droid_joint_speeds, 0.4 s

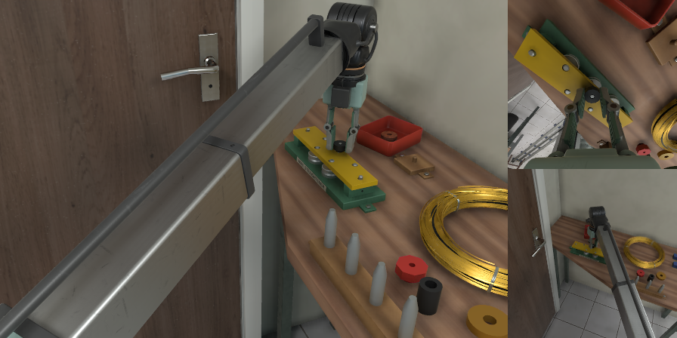R joints -36 104 271 271 0 -104 168, 833 577 66, 0 0 -100, 74 -67 0, 24. Torso joints 415. Base. Camera 355 -196 519, 31 81 -50, 93 -36 0

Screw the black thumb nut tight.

[0.00, 0.00, 0.001, 0.001, 0.00, 0.00, -0.01, 0.60, 0.000, 0.000, 0.000, 0.000]
